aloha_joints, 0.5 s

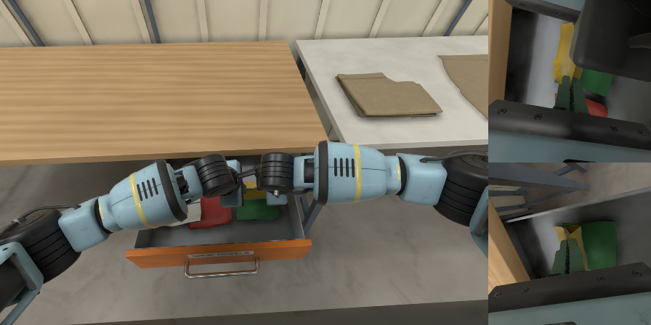R joints 94 25 -96 99 -137 80 172, 533 -105 778, 41 -10 -90, -91 -2 -41, 3. L joints 77 17 -75 93 37 -69 -20, 534 -16 777, 40 -29 -87, -91 -1 -41, 3. Torso joints 421. Base. Head -3 50. Camera 183 -4 1324, 64 -3 -77, -5 -100 0
[1.351, 0.305, -1.315, 1.624, 0.652, -1.204, -0.355, 0.03, 1.641, 0.445, -1.675, 1.725, -2.395, 1.393, 2.995, 0.03, 0.421, 0.000, 0.000, 0.000, -0.050, 0.881]

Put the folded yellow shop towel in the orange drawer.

[1.259, 0.339, -1.371, 1.727, 0.467, -1.186, -0.251, 0.00, 1.402, 0.475, -1.542, 1.834, -2.666, 1.495, 3.000, 0.00, 0.421, 0.000, 0.000, 0.000, -0.050, 0.882]
